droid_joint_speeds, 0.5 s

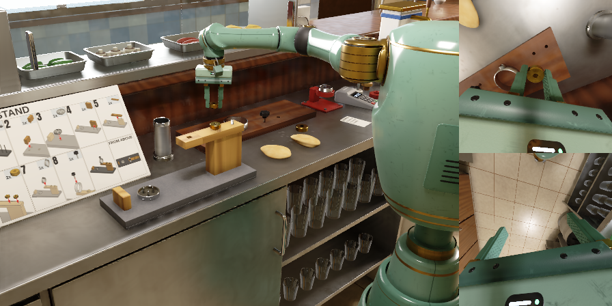R joints 3 137 5 126 154 -78 63, 335 -340 1183, 0 0 -100, 22 98 0, 110. L joints 91 21 89 91 57 112 38, 250 662 1045, 0 1 -100, -13 99 1, 29. Torso joints 381. Base. Camera -1147 356 1557, 89 16 -43, 18 -98 1

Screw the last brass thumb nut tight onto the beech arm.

[0.00, 0.00, 0.00, 0.00, 0.00, 0.00, 0.00, 0.00, 0.08, 0.07, -0.37, 0.69, -0.55, 0.51, 1.10, 0.86, 0.000, 0.000, 0.000, 0.000]
